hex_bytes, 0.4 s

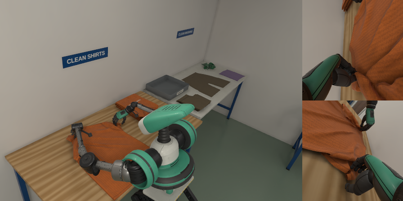R -142 1144 1479, -16 98 15, -87 -7 -48, 46, tips 15 16 125, 21 77 126, 4 78 125, -13 78 122, -27 80 109. L -441 1128 1259, -42 90 6, -15 0 -99, 0, tips 15 -39 125, 22 -51 126, 4 -50 127, -12 -47 122, -27 -49 110. Base. Camera 1964, 6 51 86, 99 -11 0

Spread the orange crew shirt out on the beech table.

7FF801809800800800B5080085380080078A8008037A98008007AA8017FF7B9800800800800800800800FFF800800800800800800800800800800800800800800800800800800
